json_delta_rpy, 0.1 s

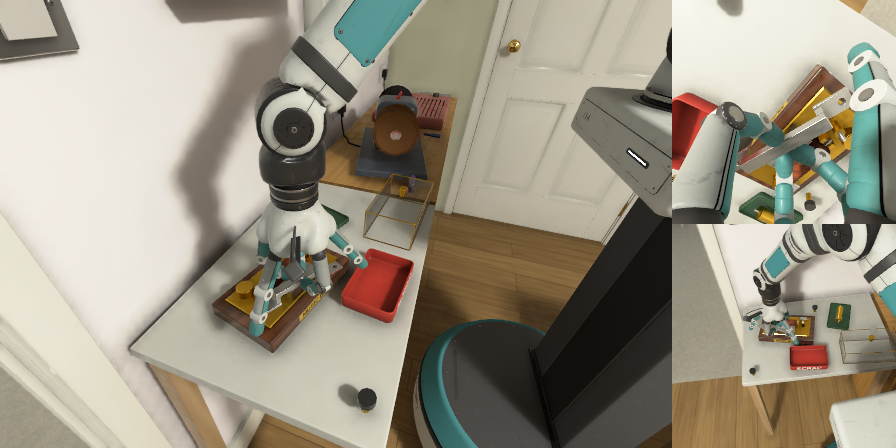R 583 292 87, 0 0 -100, 83 -55 0, 11, tips 0 -14 132, 92 -29 144, 8 11 132, -8 11 132, -100 -33 140. Camera 447 606 443, 20 -78 -59, -96 -27 2

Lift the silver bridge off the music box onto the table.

{"arm": {"position": {"x": -14.5, "y": 13.5, "z": -6.6}, "rotation": {"roll": 0.1, "pitch": 0.2, "yaw": -5.7}, "grip": 0.00}}
